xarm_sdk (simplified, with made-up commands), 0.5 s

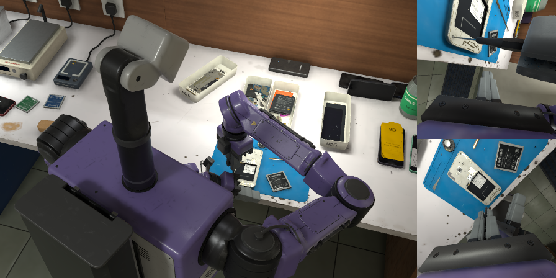R 393 0 94, 1 0 -100, -31 -95 0, 7. L 370 -87 33, 57 -67 -47, 23 -42 88, 0. Base. Camera -346 -445 1165, 54 39 -75, 58 -81 0
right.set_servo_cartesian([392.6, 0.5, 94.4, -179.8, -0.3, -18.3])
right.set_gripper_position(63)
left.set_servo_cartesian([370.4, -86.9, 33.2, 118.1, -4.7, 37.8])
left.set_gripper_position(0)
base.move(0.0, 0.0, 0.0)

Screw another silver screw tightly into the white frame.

right.set_servo_cartesian([394.3, 2.1, 89.3, -180.2, 0.1, -92.4])
right.set_gripper_position(0)
left.set_servo_cartesian([370.3, -87.0, 33.2, 118.1, -4.6, 37.8])
